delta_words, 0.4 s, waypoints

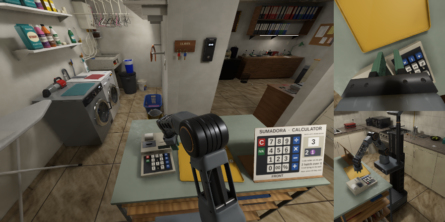R 54 586 463, 35 93 -8, -19 -1 -98, 23. Base. Camera 702, 0 57 82, 100 0 0

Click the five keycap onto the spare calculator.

R right 158 away 23 tipaway 1 cw 27 tipleft 2 B500500500
